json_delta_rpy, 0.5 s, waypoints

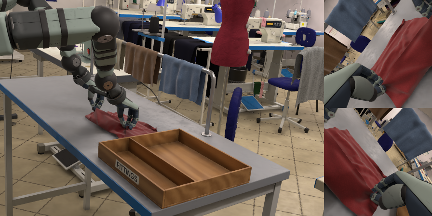R 574 -114 858, 3 1 -100, 100 7 3, 0, tips 13 36 103, 18 46 105, 4 45 104, -11 41 102. L 566 93 859, -1 -1 -100, -100 8 1, 0, tips 13 -36 103, 17 -46 105, 4 -45 104, -10 -41 102. Base. Camera -175 -1245 1354, 59 75 -30, 80 -60 9

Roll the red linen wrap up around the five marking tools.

{"right": {"position": {"x": 10.0, "y": 0.0, "z": 0.0}, "rotation": {"roll": 0.0, "pitch": -0.1, "yaw": 0.0}, "grip": 0.01, "thumb": {"thumb_x": 0.1, "thumb_y": 6.1, "thumb_z": -2.0}, "index": {"index_x": -1.0, "index_y": -5.5, "index_z": -2.1}, "middle": {"middle_x": 0.3, "middle_y": -1.0, "middle_z": -0.3}, "ring": {"ring_x": 0.0, "ring_y": 0.9, "ring_z": 0.0}}, "left": {"position": {"x": 17.2, "y": -0.4, "z": 0.0}, "thumb": {"thumb_x": 0.9, "thumb_y": -6.8, "thumb_z": -2.2}, "index": {"index_x": -0.5, "index_y": 5.6, "index_z": -2.1}, "middle": {"middle_x": -0.3, "middle_y": 0.5, "middle_z": -0.8}, "ring": {"ring_x": 0.0, "ring_y": -0.9, "ring_z": 0.0}}, "base": {"forward": 0.1, "left": -0.5, "turn_left": 0.1}}
